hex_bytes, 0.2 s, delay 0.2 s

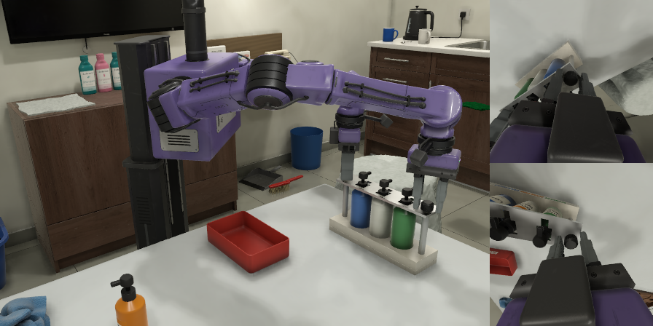R 378 437 858, 1 100 0, 86 -1 -51, 34. L 244 436 1045, -1 100 -1, 19 1 98, 34. Base. Camera 594, -1 36 93, 100 3 0

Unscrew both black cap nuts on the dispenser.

7F77FD800819800BE5A3B7FD8047FA8087F2BFBA2C800800800
